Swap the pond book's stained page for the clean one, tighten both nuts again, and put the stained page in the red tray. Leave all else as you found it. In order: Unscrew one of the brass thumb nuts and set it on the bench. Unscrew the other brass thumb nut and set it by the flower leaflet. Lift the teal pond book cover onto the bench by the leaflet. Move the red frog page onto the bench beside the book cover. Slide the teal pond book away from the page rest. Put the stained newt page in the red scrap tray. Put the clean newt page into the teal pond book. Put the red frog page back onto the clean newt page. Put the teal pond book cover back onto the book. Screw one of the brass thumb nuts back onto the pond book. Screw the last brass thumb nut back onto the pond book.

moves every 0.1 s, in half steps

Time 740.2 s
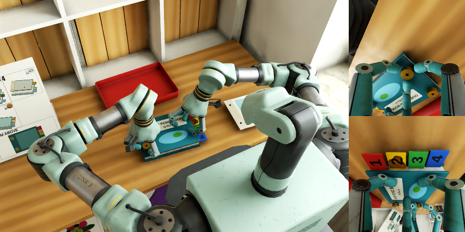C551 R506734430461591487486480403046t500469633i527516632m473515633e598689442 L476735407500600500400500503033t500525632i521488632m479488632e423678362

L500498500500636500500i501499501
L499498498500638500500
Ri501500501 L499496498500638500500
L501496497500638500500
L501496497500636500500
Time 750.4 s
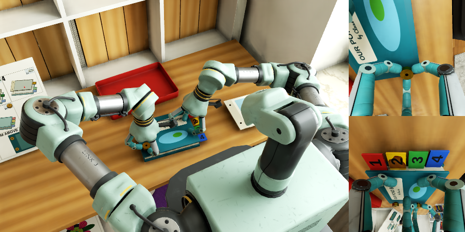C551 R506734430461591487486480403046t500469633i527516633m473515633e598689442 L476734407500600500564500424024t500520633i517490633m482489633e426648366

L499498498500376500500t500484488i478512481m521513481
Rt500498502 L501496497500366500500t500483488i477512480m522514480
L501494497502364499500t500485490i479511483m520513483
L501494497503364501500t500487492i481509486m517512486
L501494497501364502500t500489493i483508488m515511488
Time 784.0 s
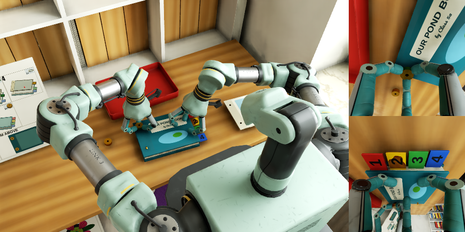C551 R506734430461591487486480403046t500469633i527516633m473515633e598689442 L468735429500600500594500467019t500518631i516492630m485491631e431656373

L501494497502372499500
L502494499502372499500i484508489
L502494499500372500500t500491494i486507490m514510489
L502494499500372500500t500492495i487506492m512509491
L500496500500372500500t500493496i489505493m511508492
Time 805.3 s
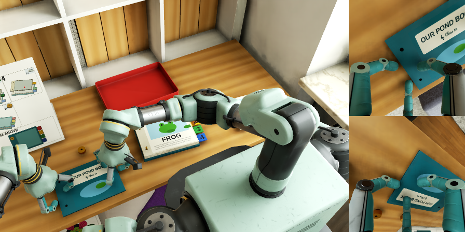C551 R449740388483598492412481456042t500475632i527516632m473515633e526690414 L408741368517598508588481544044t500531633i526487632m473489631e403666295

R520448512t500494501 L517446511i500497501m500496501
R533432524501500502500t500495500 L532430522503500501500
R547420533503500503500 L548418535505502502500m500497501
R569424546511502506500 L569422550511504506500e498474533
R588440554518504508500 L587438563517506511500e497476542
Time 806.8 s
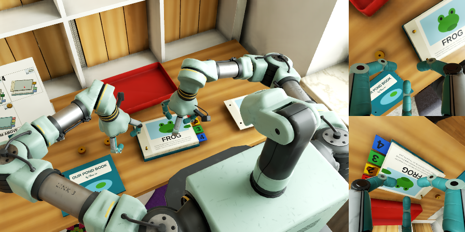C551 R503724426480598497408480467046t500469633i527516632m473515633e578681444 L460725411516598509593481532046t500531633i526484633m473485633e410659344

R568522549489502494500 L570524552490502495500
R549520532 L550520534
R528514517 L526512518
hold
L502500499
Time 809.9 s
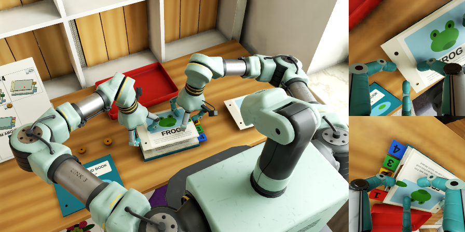C551 R508728430482598494407481468048t500467633i527516632m473515633e586683444 L471729418518598506593481532047t500531633i527483632m473483632e418662359

Rt500508496 Lm500506499
Rt500509496
R496494495 L504496499
R484488487 L494488490m500506500
R468480474t500509497 L479482478
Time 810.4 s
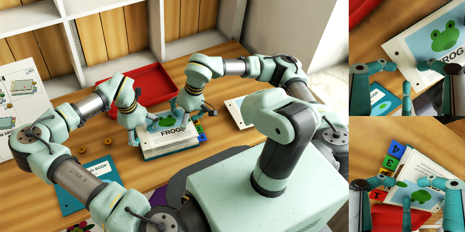C551 R508728430482598494407481468047t500467633i527516632m473515633e586683444 L471729418518598506593481532046t500531633i527484632m473484632e418662358

R445476457t500509497 L456478459
R424478444500496500500 L438480445499498498500i501505500m500506499
R410484434t500510497 L422484432499496498500
R401488429499494503500 L415490426500494500500m500507499
R399492428499492503500t500510497 L412494423500494500500
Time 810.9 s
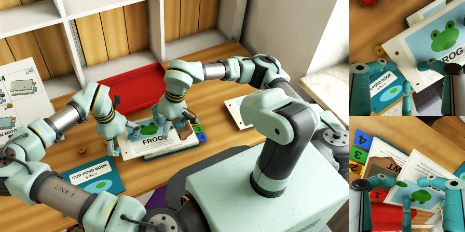C551 R491724418483598493408482466047t500468634i527516632m473515633e569681442 L454725405518598507592481535046t500531633i527484633m473484633e410660343

R398494426501492502500t500510497 L414496422500494500500
R399496428501492502500 L414496422500494500500
R398496426501492502500t500510497 L414498422500494500500
R399496428500492504500 L414498422500494500500i500505499
R398496426500492504500 L415498424500494500500
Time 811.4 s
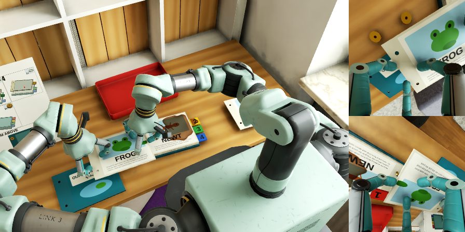C551 R469724403483598492410482461047t500468635i527516632m473515633e546680433 L434725388518598508590481539046t500531633i527484633m473484633e403660318

R401498427501492504500 L415498424500494500500
R401504427501492502500 L415506426500494500500
R407524431 L421526430m499507498e501508426
R418546438 L431548439498496501500e502512444
R437562449 L450562453
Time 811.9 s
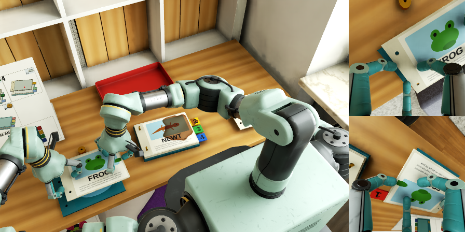C551 R452728391484598492411482458047t500468635i527516632m473515633e527680419 L416729374517598509588481542046t500531633i527485633m473484632e402661299

R456566464 L469566469m500507499
R474556478500498504500 L487558484
R487542488t500511496 L498544494
R495522491 L506524500
hold
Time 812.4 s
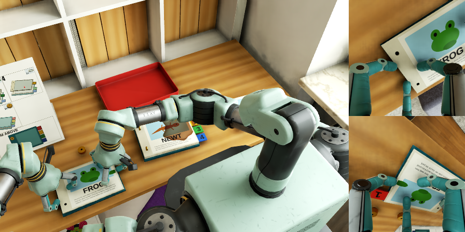C551 R446740387483598492411481457047t500468635i527516632m473515633e523687412 L411742369517598508588481543046t500531633i527485632m473485632e403665296

Rt500510496
hold
Lm500507500
hold
R498500494 L511500502i501504500
R500502494 L511502502
R505502496 L506502500m500507499
R510502498 L501498497
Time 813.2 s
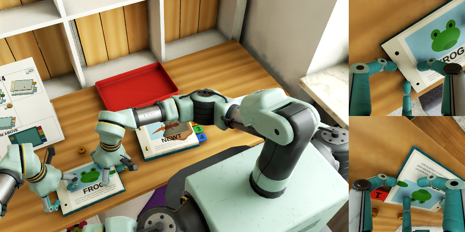C551 R446741387483598492412481457046t500469634i527516632m473515633e523688412 L411742369517598508588481543046t500531633i527485633m473485633e403665296

R515500501 L495496493
R516498502t500506497 L493492492
R512486504 L493482494
R510472503500500500500t500500499 L499472498i500499500
R513458506t500495501e501484508 L508458503i499497500m500501500
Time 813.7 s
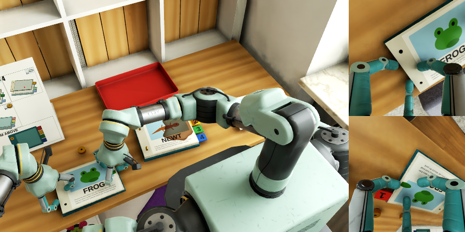C551 R448739387482598492412481457041t500477631i527516632m473515633e526688414 L409740368517598508588481543044t500531633i528488632m473491632e403665295

R521450511t500493501 L520448512i499496500
R538434522503500501500t500494501 L533432524503502501500m499499500
R554422533505502502500 L551422536505502502500m500498500
R575430544511502506500 L572428552511504506500m500497500
R592448554519504510500 L587442563519504510500m500497500
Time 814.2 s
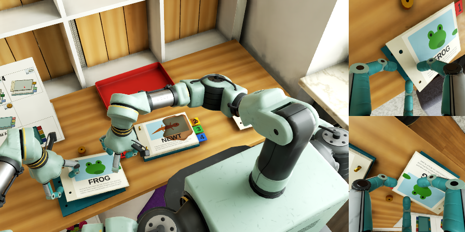C551 R457726393481598495412481457046t500470633i527516632m473515633e532681423 L416727374516598511589481542045t500531633i527484633m472489632e403661298

R603468561522506513500 L597462574522506513500m501496500e497488557
R606480564524508512500 L601474577524506512500m501496500e499492569
R607488566516508509500 L601486579518508508500m501496500e502490587
R608496567510508503500 L602492580510508505500m501499500
R607500570497506499500 L603498582499508498500
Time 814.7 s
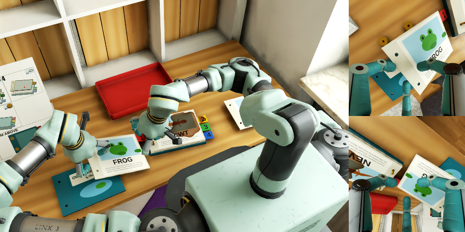C551 R479722407473596510411479459046t500469633i527516632m473515633e553679437 L437722391509597524592483535047t500531633i526483633m473483632e402659314

R607502570489506494500 L604502584490508495500i500502500m500501500
R607508570479506491500 L601510583481508490500i501503500
R604512569476508488500 L598516582476508488500
R596518565477506490500 L594522577477506490500i501504500m500501500
R588524560481504490500 L586528567482504492500
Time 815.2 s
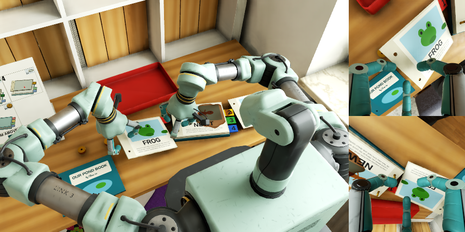C551 R501724422479598498408480466046t500469633i527516632m473515633e579682444 L458724409516598511593481532047t500531633i527483633m473484632e411659345

R569526546 L567528551490502495500i500504500
R550524530 L547526533
R527516513 L526516518
hold
hold
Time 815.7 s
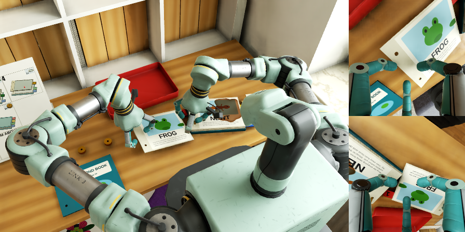C551 R512729429482598494407481468046t500469633i527516632m473515633e590684444 L468730417518598506593481532046t500531633i527485633m473485632e417662357

hold
L501506497
L499514496
L499524496i500501500
L497528497
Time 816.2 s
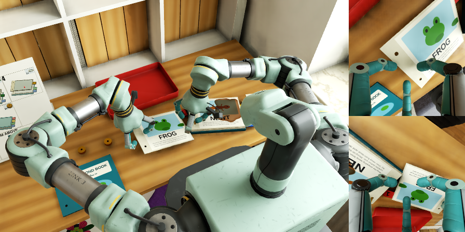C551 R511729429482598494407481468046t500469633i527516632m473515633e590684444 L468732417518598506593481532046t500531633i527485633m473485632e417664356

L499530496
L499532496
L499530496i499502499
L501528497
L501524497i499503499
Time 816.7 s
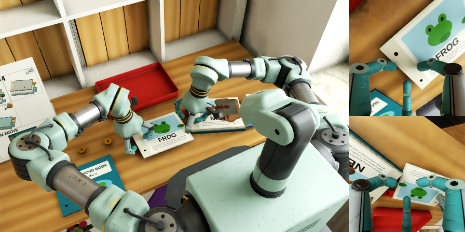C551 R511729429482598494407481468046t500469633i527516632m473515633e590684444 L467739416518598506593481532046t500531633i527484633m473485632e417668356

L502520499
L502516499
L504512499
L499506496
L495502493
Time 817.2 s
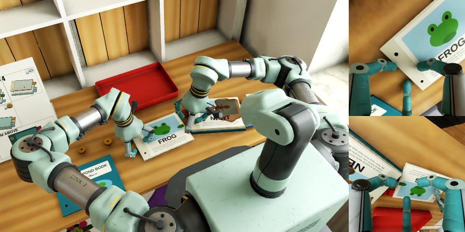C551 R511729429482598494407481468046t500469633i527516632m473515633e590684444 L467743416518598506593481532046t500531633i527484633m473485632e417670356

L491496493
L490494491
L491484493i499500500
L494476496i500498500
L497464499
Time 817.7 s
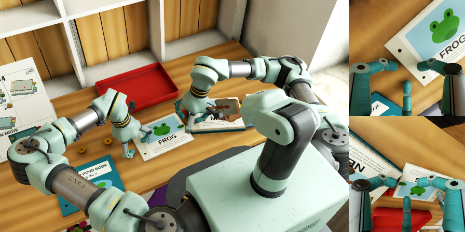C551 R511729429482598494407481468046t500469633i527516632m473515633e590684444 L465741415518598506593481532045t500531633i526486632m473485632e416669354

L501462497
L501470497
hold
hold
hold
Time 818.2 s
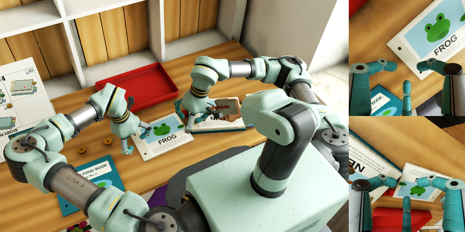C551 R512729429482598494407481468046t500469633i527516632m473515633e590684444 L465737415518598506593481532046t500531633i527485632m473485632e415666354

L517500506500494500500
L536504514500488500500
L557508525500482500500
L565510528500480500500
L557516525502482499500
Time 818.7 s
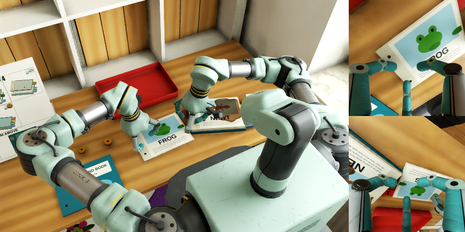C551 R512729429482598494407481468046t500469633i527516632m473515633e590684444 L474738419517598508589481541046t500531633i527485632m473485632e419668360

L541522518502486499500
L522524507
L510522503
L501514497
L500506496
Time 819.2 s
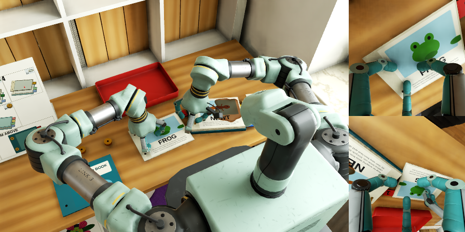C551 R512729429482598494407481468046t500469633i527516632m473515633e590684444 L477743421517598509587480545045t500531633i526485632m473485632e422672363

L495504487
L489504477500502500500i501499501
L482504464
L480502459500504500500i500498502m498498502
L483502455498504501500m498497502
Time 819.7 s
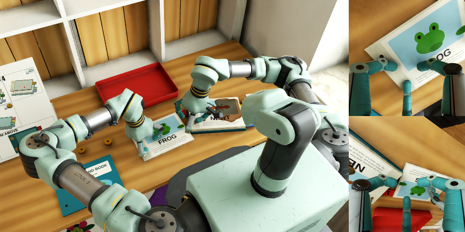C551 R512729429482598494407481468046t500469633i527516632m473515633e590684444 L475743416517598510588480544044t500531633i527486632m475486631e419672360

L488502453498504501500i500497502
L496504450m497497503
L502504450500502500500i501496502m497497503
L506504448499502498500m496497503
L508504450
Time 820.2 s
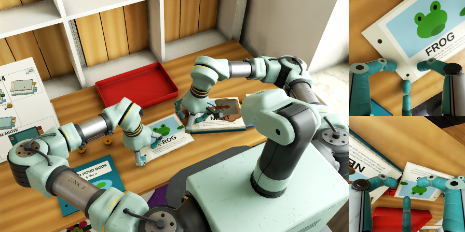C551 R512729429482598494407481468046t500469633i527516632m473515633e590684444 L474742407517598509589480542045t500531633i527485632m475485632e415671354

L508504450497502499500i500497502m495497503
R500498496 L509506456
R494498485500498500500 L507506467m495497502
R487498473500496500500 L504504481m495497502
R480500460500492500500 L502496489
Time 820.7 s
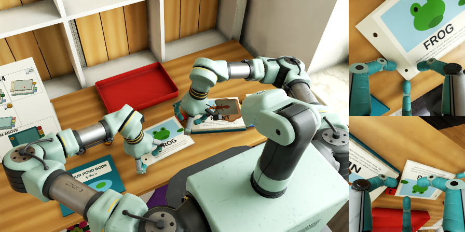C551 R510729426482598494408481467046t500469633i527516632m473515633e589685444 L475742401517598509589481542047t500531633i528484633m473483633e414672350

R478500455500492500500 L499484492m496498502
R477500451500490500500 L489474489i499498501
R477500453500492500500 L475466486i499501500m501501499
R478504455500490500500 L457468478i499502499m503502498
R481512458500492500500 L446472472m503503498
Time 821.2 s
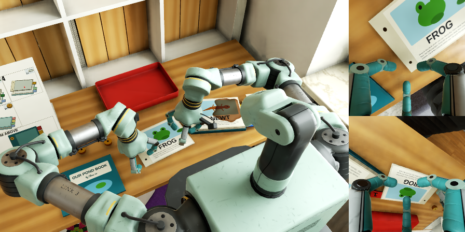C551 R505730417483598493410481460046t500469633i527516632m473515633e581686443 L470737398517598508589481542048t500531633i527483634m471483633e411668346

R488520470 L447480474m502502499
R493526483 L457484478i500501499
R500518496 L475490486
hold
R503500501
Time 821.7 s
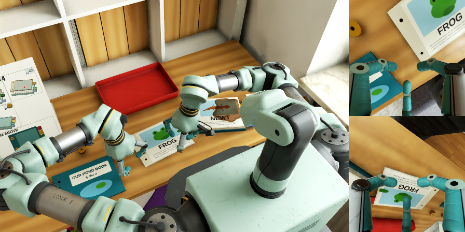C551 R504734414483598492411481459046t500469633i527516632m473515633e578689442 L463735395518598508589480542046t500531633i526484633m473484633e407666337

hold
R502498499
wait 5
R509498507500510500500 L510496505500498500500
R514498514500520500500 L517496511500496500500
R519500522500530500500 L524498517500494500500
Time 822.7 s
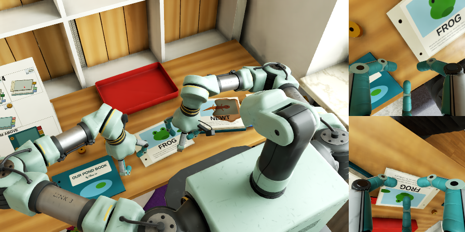C551 R505734415483598493409481463046t500469633i527516632m473515633e580689442 L464735396518598508588480543046t500531633i526485633m473484633e408666339

R521500526500532500500 L525498520500492500500
R522500528500532500500 L526498522500492500500
R522498530500532500500 L526498522501492502500
R522498524500532500500 L526498518501494502500
R521500520500530500500 L524500512500494500500
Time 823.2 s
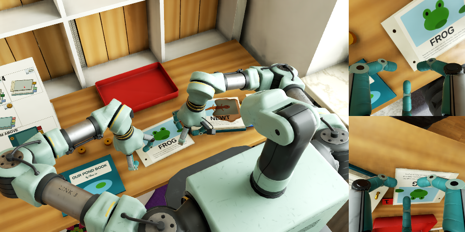C551 R509734421481598497403481486046t500469633i527516632m473515633e586691442 L469735400516598509586481548046t500531633i526485633m473484633e411667345

R514510509500520500500 L518508508
R508520503500510500500 L510520503
R502526499 L504528500
R501530497 L502530499
R501530497 L502528499
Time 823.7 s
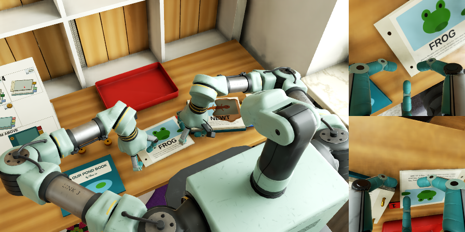C551 R510739423481598499402481495046t500469633i527516632m473515633e588694441 L471740401517598509585481549046t500531633i526485633m473484633e412670348

R501526497 L502526499
R502516499
R499506498 L503508497
R497500497 L504500500
R493498494 L510498503
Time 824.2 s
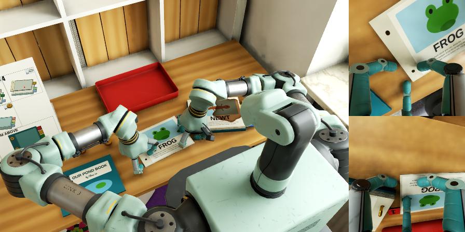C551 R510743423481598499402481495046t500470632i527516632m473515633e588697440 L472743402517598509585481549046t500531633i526485633m473484633e412672348

R491498493t500499500 L513498506
R487498490
R486498482500502500500 L502498493
R485498472500504500500 L491498482501504502500
R483500462501506502500 L485498472500506500500m500501500
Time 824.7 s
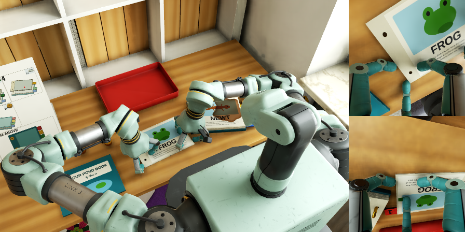C551 R508743420482598499402482496048t500466633i527516632m473515633e585697440 L472743401517598509585481549047t500531633i527483632m473483632e413672348

R483500457501506502500t500503500 L483498468502506499500
R488500453501506502500 L488498464502506499500i500502500m500502500
R494500451500506500500t500504500 L494498462500506500500
R499500449498506501500 L500498461500508500500
R503500452498506501500t500504500e483522485 L504498462i500503500m499503500
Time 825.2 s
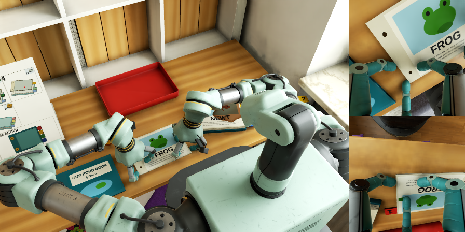C551 R506743412482598500402482500047t500467633i527516632m473515633e579699439 L469743395517598509587481545047t500531633i527483633m474483632e409672342

R505500453499506503500t500504500e486532480 L507498463500506500500
R505498457501506502500e485536478 L508498465500506500500
R503500469t500504499 Lm499504500
L506498487i500504500
R502500495t500505499 L500498494
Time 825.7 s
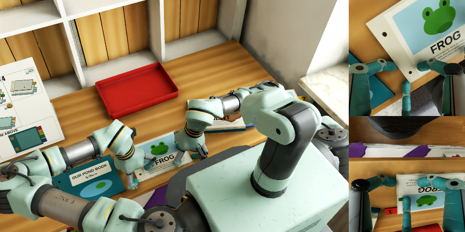C551 R507742404481598501402481504047t500468633i527516632m473515633e577703436 L470743388517598509589481541047t500531633i527483633m474483633e408671338

R509500501 L495498493m499505500
R512500504 L491498493
R515498505t500503499 L490496491
R512490504t500500499 L492490495i500499500m500499500
R509480501t500497500 L497480497i500498500m501497500
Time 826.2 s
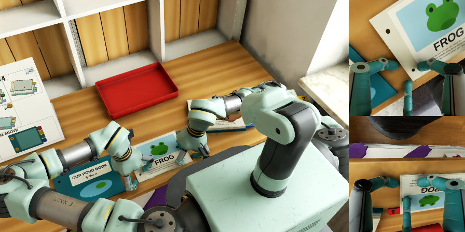C551 R508743405481598501402481504044t500473632i527516632m473515633e579704436 L468743387517598508589481541045t500531633i527487633m473488632e407671335

R504472499 L500474500
R502472499500498500500 L502472499m500498500
R497478508500486500500 L498478505i500499500
R492484518500474500500t500499500 L495484515
R489488526500464500500 L491488521
